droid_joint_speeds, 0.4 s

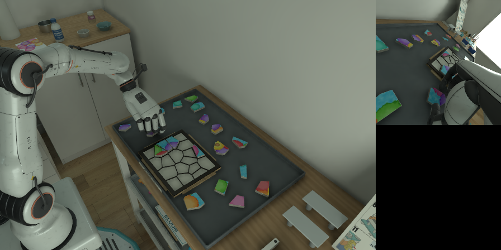R joints -33 18 104 -62 91 100, 538 156 19, 0 0 -100, 19 -98 0, 26, tips 24 33 154, 23 100 156, 9 62 105, -14 57 94, -31 56 84. Torso joints 357. Base. Camera 194 -623 807, 41 61 -68, 82 -58 -3

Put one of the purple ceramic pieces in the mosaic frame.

[0.00, 0.02, 0.02, 0.01, -0.05, 0.03, 0.86, 0.002, 0.009, 0.000, 0.001, -0.010, 0.000, 0.000, 0.000, 0.000, 0.000, 0.000, 0.000, 0.000, 0.000, 0.000, 0.000, 0.000, 0.000, 0.000]
